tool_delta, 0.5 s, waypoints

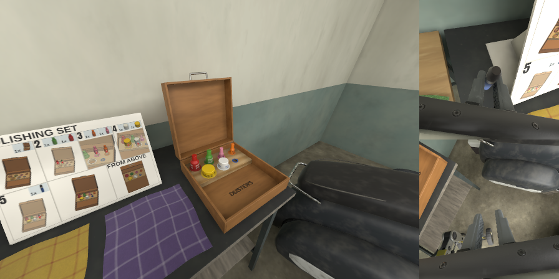R 404 185 113, 8 94 34, 97 1 -25, 22. L -627 347 214, -6 71 70, 100 0 8, 15. Base. Head 15 30. Camera 453, 0 50 86, 100 0 0

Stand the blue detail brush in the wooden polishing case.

R500500500 L523605481495493504485 B500500500
